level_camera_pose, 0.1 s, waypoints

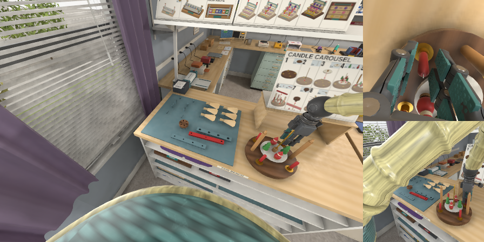R 574 567 404, 1 100 0, -25 0 -97, 28. Camera 660, 0 72 69, 100 0 0
R644642351501600500475500403028

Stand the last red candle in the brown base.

R643642351501600500475500403033
